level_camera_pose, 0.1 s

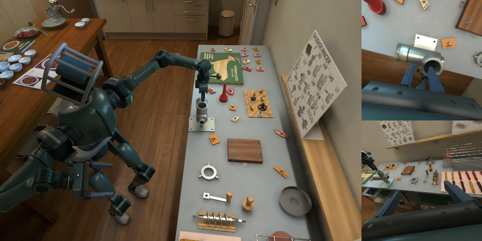R -300 747 420, 89 40 21, 22 0 -97, 110. L 86 888 1020, 0 100 0, -7 0 -100, 33. Base. Camera 1118, -4 73 69, 100 5 0
R425687355589540521522500403110 L522722505500600500493500400033 B500500500

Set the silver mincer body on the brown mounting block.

L522730505
